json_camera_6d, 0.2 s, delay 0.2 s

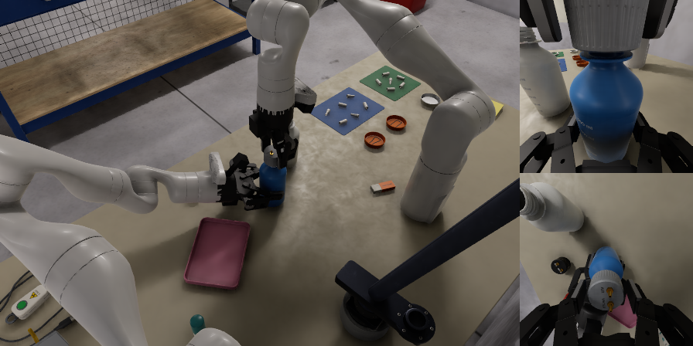R 31 -46 902, 0 67 74, 54 62 -57, 58. L 29 28 983, 93 -2 37, 28 71 -65, 63. Camera 796, 0 -68 -74
{"right": {"position": [0.031, -0.046, 0.902], "rotation": [0.841, -0.402, 0.363, 0.541, 0.620, -0.568], "gripper": 0.058}, "left": {"position": [0.029, 0.028, 0.983], "rotation": [0.248, -0.707, -0.662, 0.279, 0.707, -0.650], "gripper": 0.063}}

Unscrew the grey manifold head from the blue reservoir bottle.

{"right": {"position": [0.031, -0.046, 0.902], "rotation": [0.995, 0.071, -0.076, -0.104, 0.732, -0.674], "gripper": 0.058}, "left": {"position": [0.029, 0.028, 0.983], "rotation": [0.250, -0.708, -0.661, 0.281, 0.706, -0.650], "gripper": 0.054}}
